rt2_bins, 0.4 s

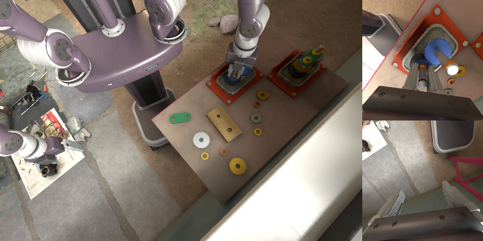R 284 -362 861, 0 0 -100, 0 100 0, 94. L 281 355 898, 0 0 -100, 70 72 0, 24. Base. Camera 567 42 1453, -34 7 -94, 42 91 -8

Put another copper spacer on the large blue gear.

0 128 128 128 128 128 128 0 128 127 129 128 128 128 141 128 128 128
